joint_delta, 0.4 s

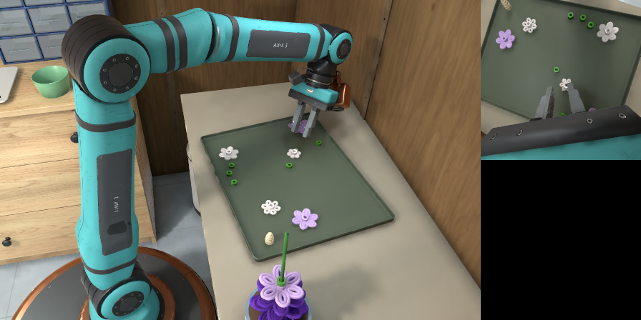R joints -13 6 103 -7 95 -14, 603 92 90, -37 -21 -90, -46 89 -2, 26. Camera 129 -660 785, 28 68 -67, 93 -38 -1

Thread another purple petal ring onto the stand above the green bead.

R442572437528494556500
